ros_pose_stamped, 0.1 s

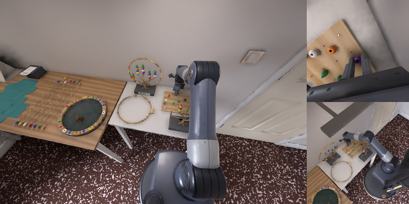R 636 99 26, -1 0 -100, 97 -26 -1, 19. Base. Camera 14 168 714, 58 12 -81, 20 -98 0
pose: {position: {x: 0.6356, y: 0.0994, z: 0.0264}, orientation: {x: -0.793, y: -0.610, z: 0.004, w: 0.004}}
gripper: {position: 0.0191}
base: {forward: 0.0000, left: 0.0000, turn_left: 0.000}

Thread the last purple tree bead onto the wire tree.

pose: {position: {x: 0.6328, y: 0.0982, z: 0.0505}, orientation: {x: -0.793, y: -0.610, z: 0.004, w: 0.004}}
gripper: {position: 0.0088}
base: {forward: 0.0000, left: -0.0001, turn_left: 0.000}
